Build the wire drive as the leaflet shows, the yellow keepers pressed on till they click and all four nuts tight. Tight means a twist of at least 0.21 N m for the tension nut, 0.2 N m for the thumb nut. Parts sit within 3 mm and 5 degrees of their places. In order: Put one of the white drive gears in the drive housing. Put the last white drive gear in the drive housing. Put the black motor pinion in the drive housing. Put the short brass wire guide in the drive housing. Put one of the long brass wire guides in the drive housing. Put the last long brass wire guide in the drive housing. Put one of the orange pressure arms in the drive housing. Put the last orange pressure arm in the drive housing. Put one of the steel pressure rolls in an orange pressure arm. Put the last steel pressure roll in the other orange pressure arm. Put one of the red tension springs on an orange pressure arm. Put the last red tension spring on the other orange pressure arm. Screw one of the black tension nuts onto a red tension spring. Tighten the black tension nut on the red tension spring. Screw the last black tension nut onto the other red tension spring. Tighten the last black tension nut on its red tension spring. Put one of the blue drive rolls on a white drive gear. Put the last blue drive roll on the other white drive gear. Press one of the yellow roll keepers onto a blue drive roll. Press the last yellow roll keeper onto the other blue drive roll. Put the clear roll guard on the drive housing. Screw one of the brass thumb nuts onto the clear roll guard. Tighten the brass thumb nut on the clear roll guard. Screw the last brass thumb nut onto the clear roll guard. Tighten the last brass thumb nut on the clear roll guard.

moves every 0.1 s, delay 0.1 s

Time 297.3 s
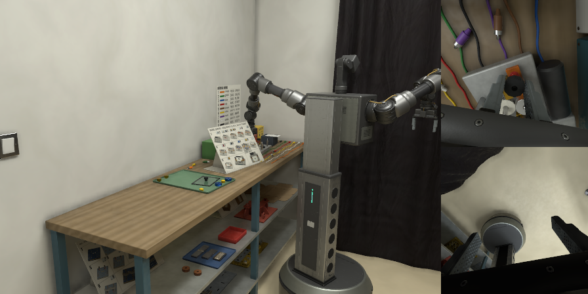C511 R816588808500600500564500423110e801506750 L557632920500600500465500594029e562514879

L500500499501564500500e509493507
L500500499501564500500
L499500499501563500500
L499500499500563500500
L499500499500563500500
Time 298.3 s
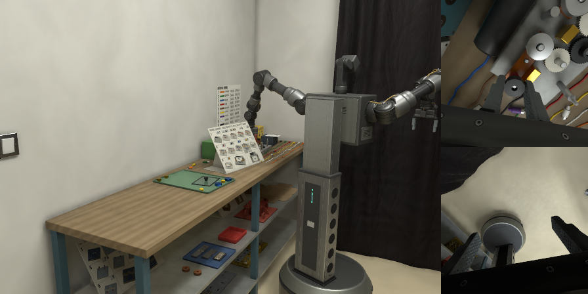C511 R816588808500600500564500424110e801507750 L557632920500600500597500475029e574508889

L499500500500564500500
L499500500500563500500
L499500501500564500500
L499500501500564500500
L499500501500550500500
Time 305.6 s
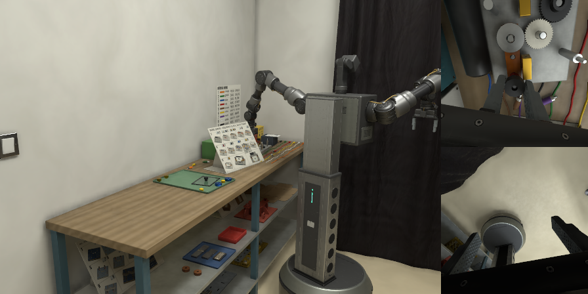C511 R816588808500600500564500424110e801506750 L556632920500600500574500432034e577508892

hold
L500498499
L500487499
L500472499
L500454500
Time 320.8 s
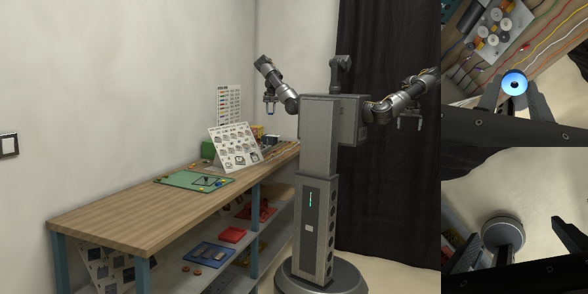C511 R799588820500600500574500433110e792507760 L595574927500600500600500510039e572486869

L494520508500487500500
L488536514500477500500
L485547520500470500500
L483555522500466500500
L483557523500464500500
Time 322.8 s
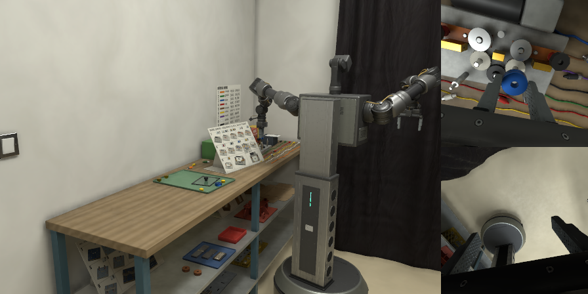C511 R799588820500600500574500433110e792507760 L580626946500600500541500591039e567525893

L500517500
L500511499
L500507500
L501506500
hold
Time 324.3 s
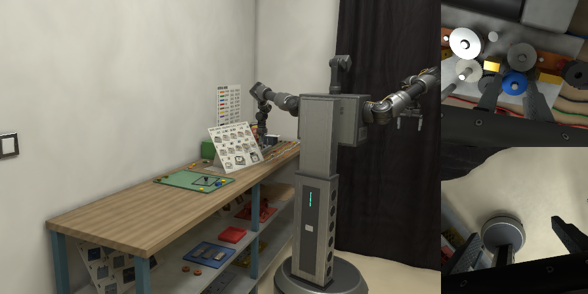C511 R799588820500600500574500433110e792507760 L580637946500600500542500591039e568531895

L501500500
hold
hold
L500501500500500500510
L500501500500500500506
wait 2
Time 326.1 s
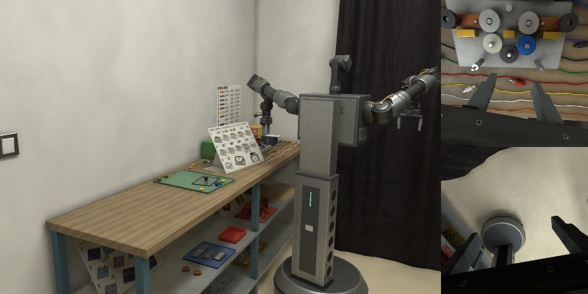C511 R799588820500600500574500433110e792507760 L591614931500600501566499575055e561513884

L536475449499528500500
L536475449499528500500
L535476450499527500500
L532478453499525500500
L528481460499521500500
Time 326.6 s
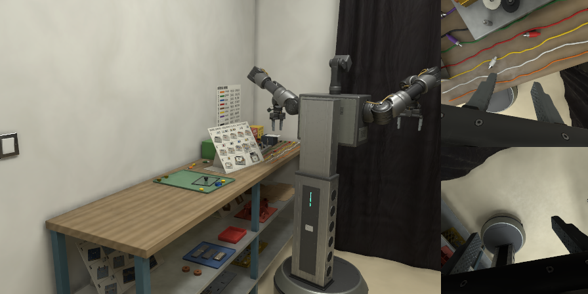C511 R800588820500600500574500433110e792507760 L608602907500600501593500537055e563501877

L521486470499516500500
L514491480499511500500
L508495488499507499500
hold
hold
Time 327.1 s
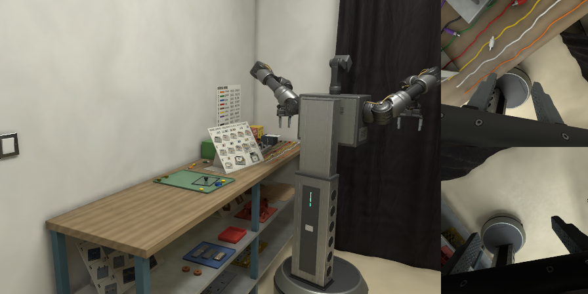C511 R800588820500600500574500433110e792507760 L616596895500600501599500517055e565496875

hold
hold
hold
B496500505
B490500515
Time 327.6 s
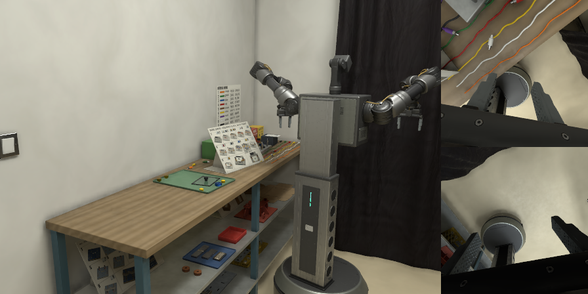C511 R799589821500600500575500433110e792507760 L616596895500600500599500517055e565496874

B482500527
R497498499 B474499540
R496497499 L496499498 B467498551
R496498500 B461498561
L498500498 B455497566
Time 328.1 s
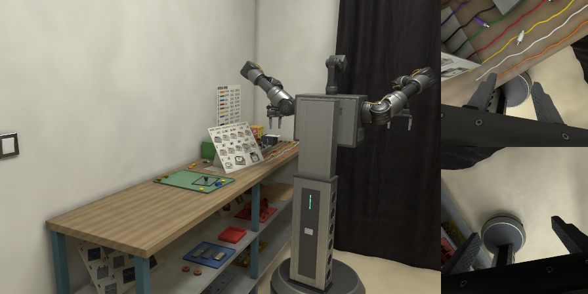C511 R780588829500600500583500444110e782507768 L588596877500600500595500530055e541496850

L499500498 B450496574
B446496580
B443495583
B442495584
B442495585
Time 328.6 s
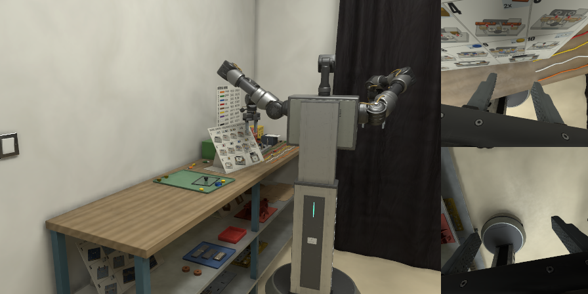C511 R740588839500600500595500470110e759507781 L542597831501600500583499556055e505496792

B441495583
B443495581
B445495577
B450496570
B453496564
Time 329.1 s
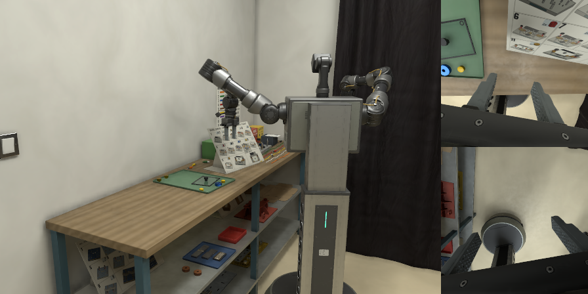C511 R698588836500600500600500498110e732507786 L510596772500600501564499577055e486496724

B460497555
B465497548
L502499502 B473498536
R502501502 B480498526
L501500503 B488499515
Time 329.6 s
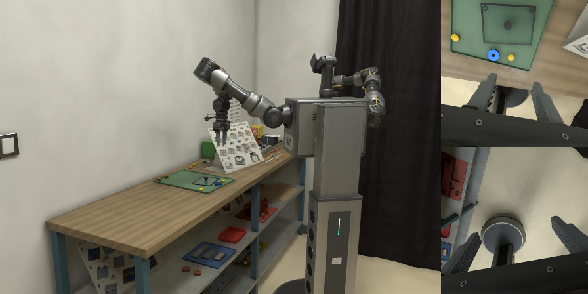C511 R675588829500600500599500514110e717507785 L501596736500600501550499586055e484496684

R503502502
hold
hold
L500500501
hold
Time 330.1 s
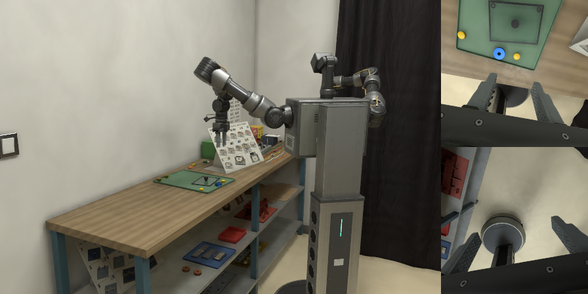C511 R675589829500600500599500515110e717507785 L501596734500600500550500587055e484496682

hold
hold
hold
hold
hold
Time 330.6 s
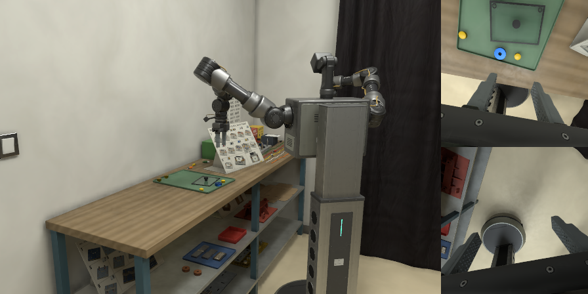C511 R674588829500600500599500516110e717507785 L501596734500600500549500587055e484496681

hold
L499511496
L498525493500499500500
L497543489500498500500
L495555487500498500500
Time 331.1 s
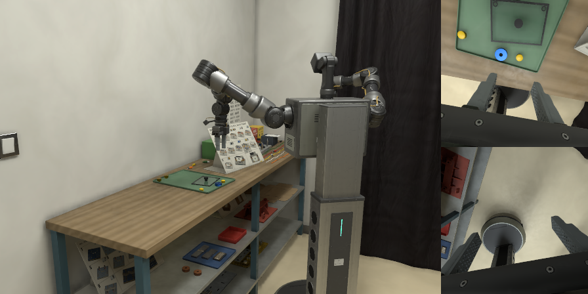C511 R675588829500600500599500516110e717507785 L500605732500600500548500588055e480503683

L495562484500498500500
L495562484500498500500
L496555485500498500500
L497546487500498501500
L498532491
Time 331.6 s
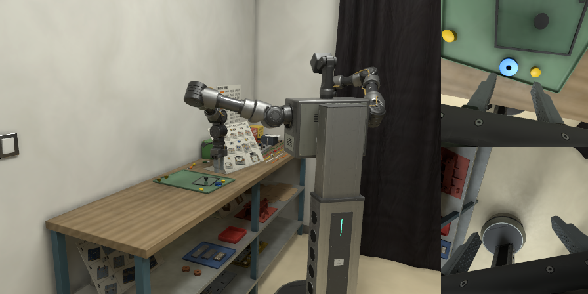C511 R674588829500600500599500516110e717507785 L498633724501600500545500589055e470527684

L499520495
L499509498
hold
hold
hold
L500507499
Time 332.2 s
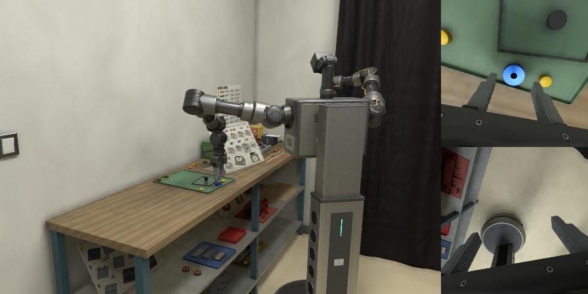C511 R674588829500600500599500516110e717507785 L497639723500600500545500589055e469532683

L500514499500499500500
L500519499
L500518500
L500514500
L500510500
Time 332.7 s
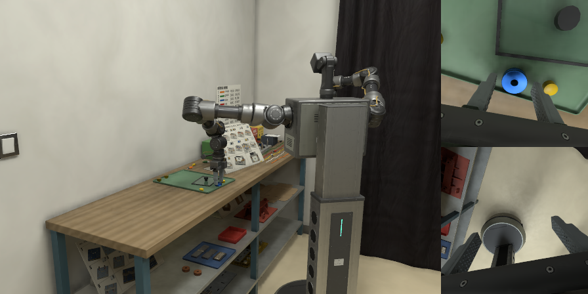C511 R674588829500600500599500516110e717507785 L497646723500600500544500590055e467543682

L500505500
hold
hold
hold
L500500500500500500460
L500500500500500500460
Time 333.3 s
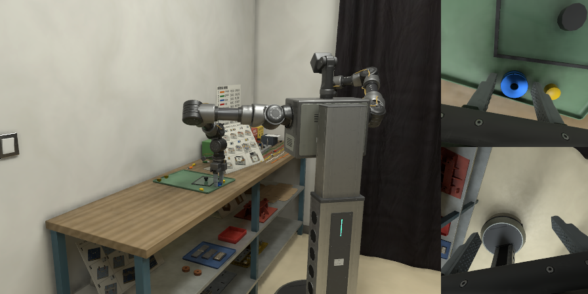C511 R674588829500600500599500516110e717507785 L497648723500600500544500590055e467545681

L500500500500500500460
L500499500500500500460
L500500500500500500490
L500500500500500500490
L501494500500500500490
L501484500e502473506
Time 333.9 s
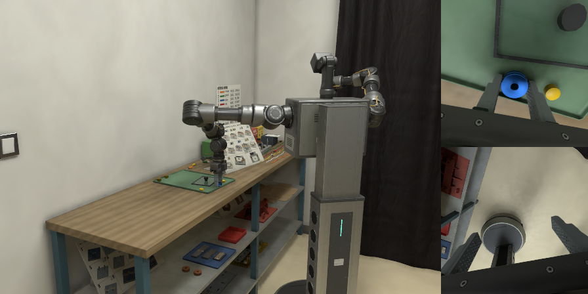C511 R674588829500600500599500516110e717507785 L497648723500600500544500590039e467544681

L500468501
L500452502
L501441504
L501437505
L501438506500500499500e524440489
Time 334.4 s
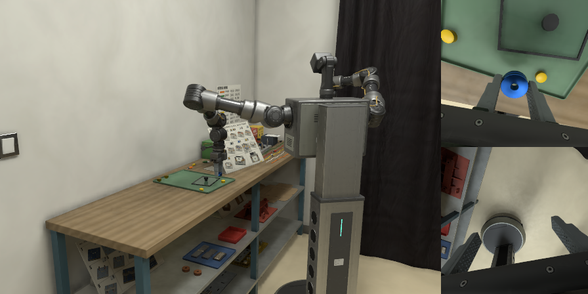C511 R674588829500600500599500516110e717507785 L497628724500600500544500590039e473517682

L501439507
L501444507
L501452506
L500464505
L500476503
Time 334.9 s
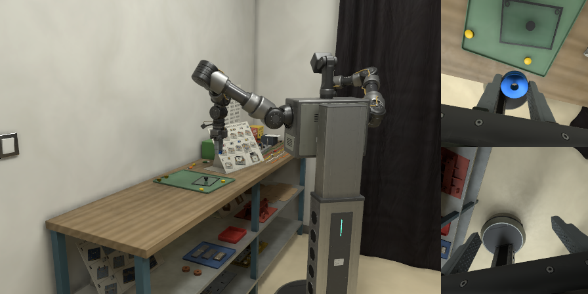C511 R674588829500600500599500516110e717507785 L498600727500600501544499590039e485496676

L500487502
hold
L500498501
hold
hold
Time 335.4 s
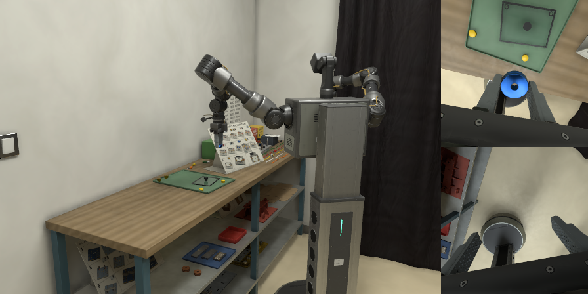C511 R674588829500600500599500516110e717507785 L498596728501600500544499590039e487494675

B500500499
B504500494
B511500485
B519500475
B527499468
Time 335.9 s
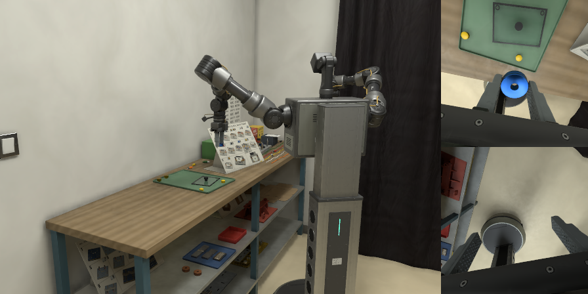C511 R682588829500600500599500510110e722507784 L500596738501600501549499587039e486494687

R502503503 B534499459
L501500503 B541499451
R502501501 B546499445
B550498436
R502500500 B554498428
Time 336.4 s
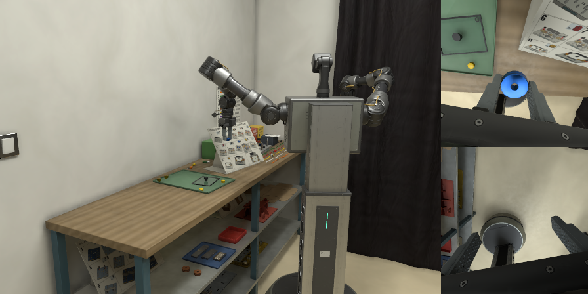C511 R712588837500600500599500489110e742507784 L515596787501600500566499575039e490494739

L503499502 B555498425
B557497421
B557497418
B554497423
B552497426
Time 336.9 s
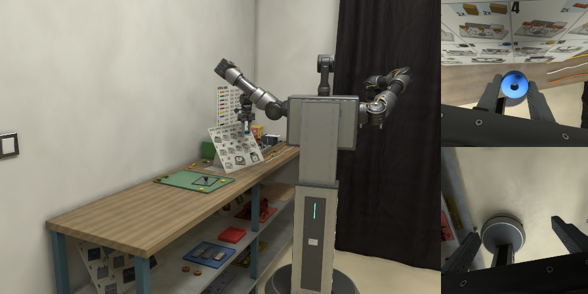C511 R754589837500600500592500461110e767507777 L551596844501600500585500553039e513494805

B548498430
B543498438
B537499445
L498499498 B530499455
B522500467
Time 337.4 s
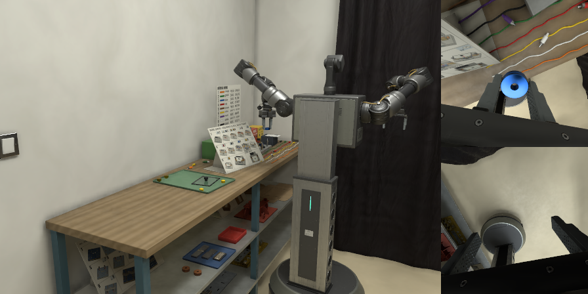C511 R784589828500600500582500443110e784507767 L587596878500600500594500534039e541494847

R497498498 B515500477
R497498499 B507500488
R497498500 L497499498
hold
hold
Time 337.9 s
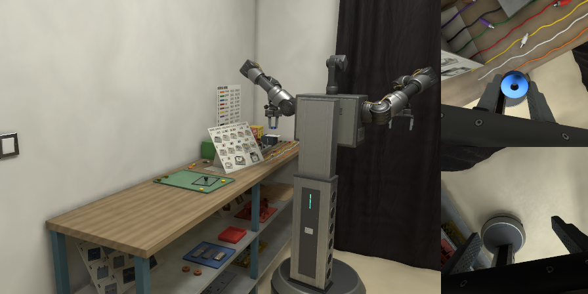C511 R788588826500600500580500440110e786507765 L593596883501600500595499530039e547494854

hold
hold
hold
hold
hold
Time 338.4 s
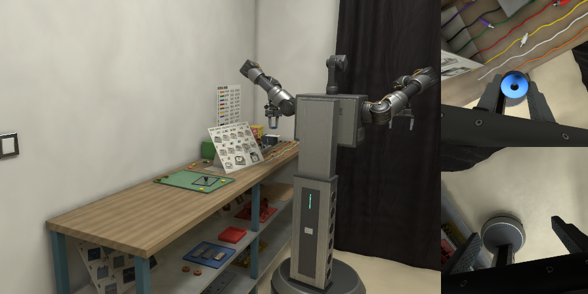C511 R789588825500600500580500439110e786507765 L594596883501600500595499530039e547494855

hold
hold
L496505509500495500500
L491512520500489500500
L484521536500482500500
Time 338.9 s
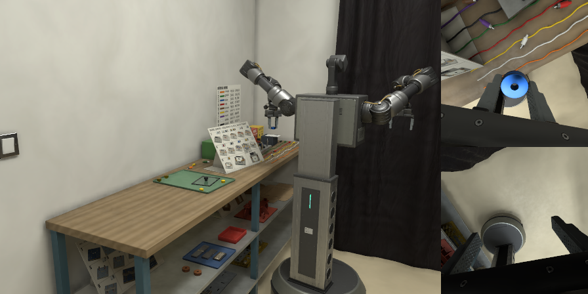C511 R789588825500600500580500439110e786507765 L592598886501600500593499536039e547496856

L479527547500477500500
L476531554500473500500
L476532555500471501500
L476531554501471501500
L477530552501473501500
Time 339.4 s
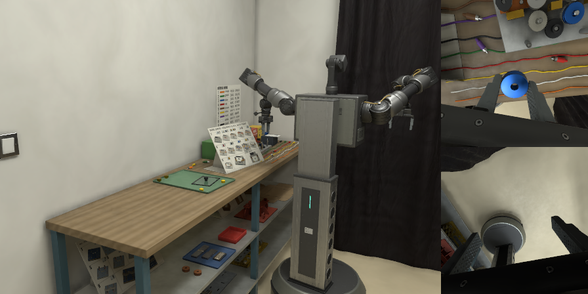C511 R789588825500600500580500439110e786507765 L581612912501600499568500573039e548510870

L479527547501476500500
L482522539501480500500
L488515528501485500500
L493509517501491500500
L498503508501496500500
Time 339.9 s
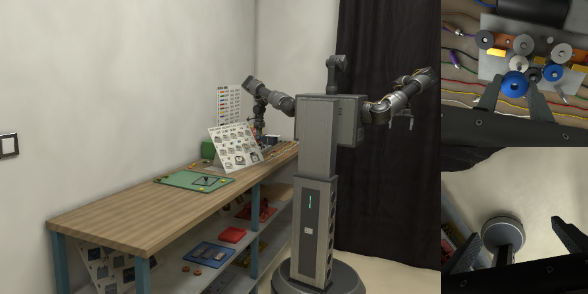C511 R788588826500600500580500439110e786507765 L573623929501600499543500590039e553520879

hold
L500499500
hold
hold
L500510501
L499521501500500501500
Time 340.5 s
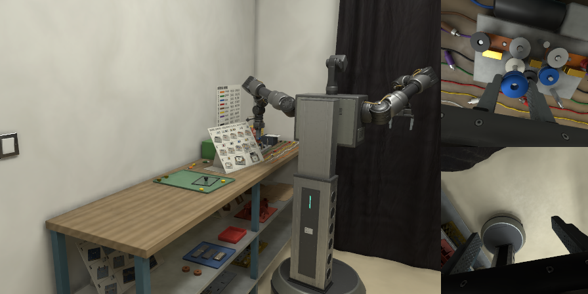C511 R789588825500600500580500439110e786507765 L573623930501600500542500591039e553521880

L499525500
L500521501
L500515500
L500510499
L500504499
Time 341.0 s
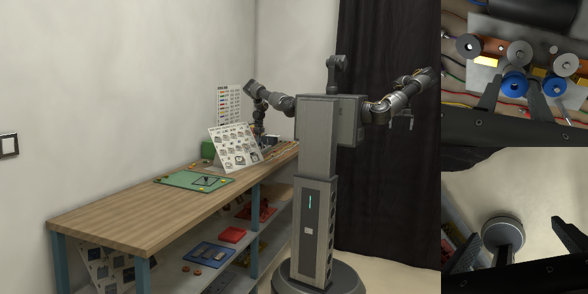C511 R789588826500600500580500439110e786507765 L573633930500600500542500591039e555526883

hold
L500500500
hold
hold
L500504500
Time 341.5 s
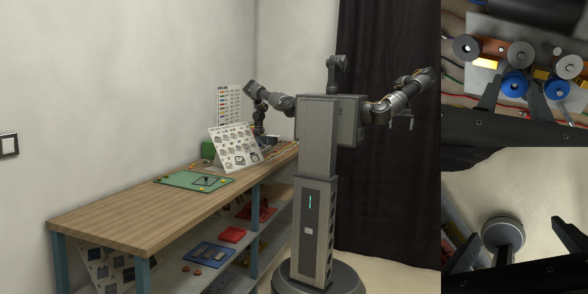C511 R789588825500600500580500439110e786507765 L573634930500600500542500591039e555527883

L500509500
L500511500
L501508500
L500504499
hold
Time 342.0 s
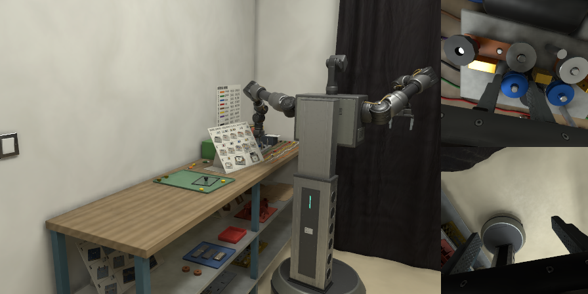C511 R789588825500600500580500439110e786507765 L573638930500600500542500591039e556529884

L500500499
hold
hold
L500501500500500500510
L500501500500500500506
hold
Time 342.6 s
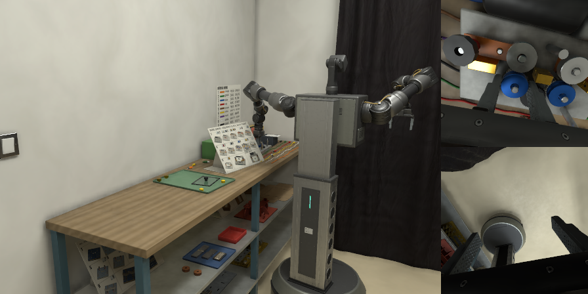C511 R789588825500600500580500439110e786507765 L573638930500600500542500591046e556529884

hold
L500494500
L500483500
L501468498500501500491
L502453495500502500500
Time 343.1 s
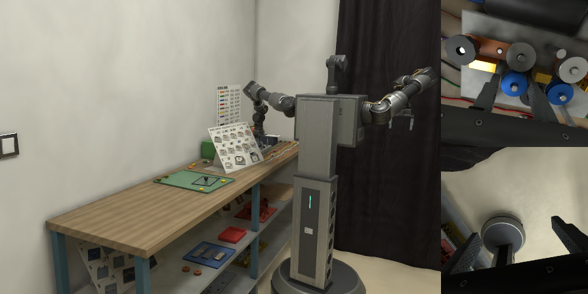C511 R789588825500600500580500439110e786507765 L573635930500600500542500591038e554526882

L505447485500509500500
L508450470500518500500e487464473
L511457458499525500500
L512460453499528500500
L514461451499529500500
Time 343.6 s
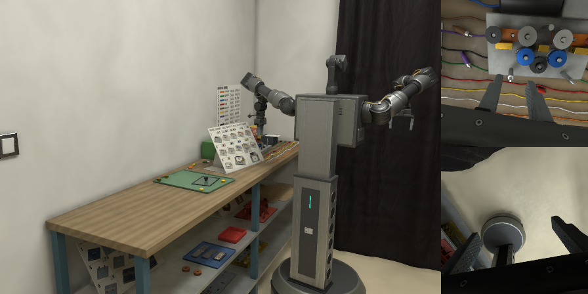C511 R789588825500600500580500439110e786507765 L576612918500600501564499577036e548509869

L514463450500529500500
L514466449500530500500
L514470449499531500500
L513476452499529501500
L512482459499525500500
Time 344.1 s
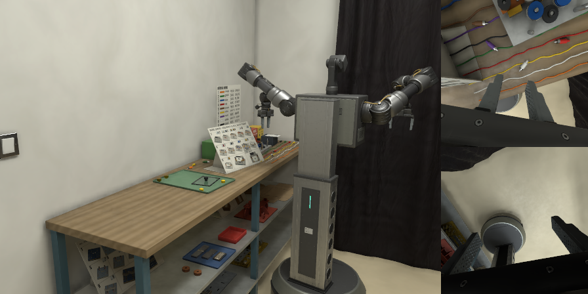C511 R789588825500600500580500439110e786507765 L583595894500600501593499537036e544495851

L509487468499519500500
L506492479499513500500
L503496488499508500500
L502499495
hold
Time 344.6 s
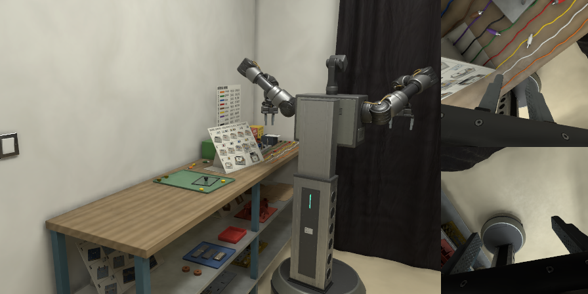C511 R789588825500600500580500439110e786507765 L586590882500600501599500512036e543492845

hold
hold
B498500503
B492500512
B483500526
